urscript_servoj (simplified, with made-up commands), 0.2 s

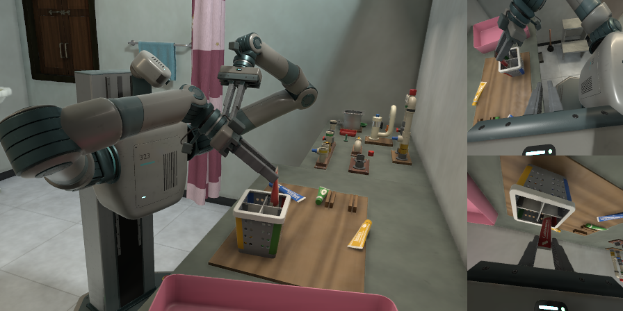R joints 119 35 -84 130 -106 69 -108, 549 -1 188, 64 46 -61, -57 82 2, 34. L joints 122 52 -51 131 -45 83 28, 302 126 271, 19 -57 -80, -95 -32 0, 14. Torso joints 426. Base. Camera 980 -692 486, -59 75 -30, 77 63 4
right: servoj([2.0763, 0.6045, -1.4682, 2.2707, -1.8458, 1.2023, -1.8811])
right: rq_move(187)
left: servoj([2.1275, 0.9092, -0.8977, 2.2943, -0.7825, 1.4416, 0.4921])
left: rq_move(226)
set_torso([0.426])
set_base([0.000, 0.000, 0.0000])

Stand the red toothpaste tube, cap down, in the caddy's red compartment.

right: servoj([2.0250, 0.6050, -1.4934, 2.3183, -1.9291, 1.2026, -1.8339])
right: rq_move(195)
